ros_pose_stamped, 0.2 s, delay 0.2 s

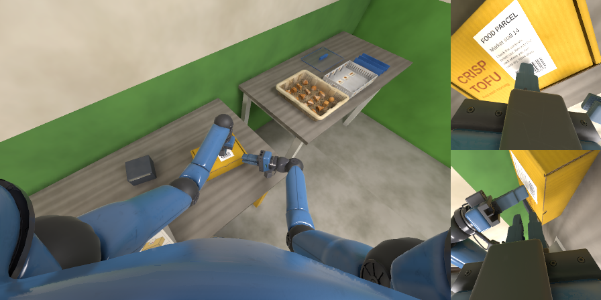R 528 -65 909, 28 92 -27, -29 -18 -94, 12. L 574 40 881, 0 0 -100, -23 -97 0, 0. Base. Camera 101 4 1667, 52 3 -85, 6 -100 0
right_pose: {position: {x: 0.5279, y: -0.0648, z: 0.9088}, orientation: {x: -0.769, y: 0.206, z: -0.020, w: 0.605}}
right_gripper: {position: 0.0121}
left_pose: {position: {x: 0.5744, y: 0.0398, z: 0.8814}, orientation: {x: -0.993, y: 0.117, z: 0.002, w: 0.001}}
left_gripper: {position: 0.0000}
base: {forward: 0.0000, left: 0.0000, turn_left: 0.000}

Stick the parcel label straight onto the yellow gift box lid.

right_pose: {position: {x: 0.5267, y: -0.0648, z: 0.9095}, orientation: {x: -0.769, y: 0.205, z: -0.021, w: 0.605}}
left_pose: {position: {x: 0.5570, y: 0.0307, z: 0.8660}, orientation: {x: -0.993, y: 0.118, z: 0.002, w: 0.001}}
base: {forward: -0.0003, left: 0.0000, turn_left: 0.000}
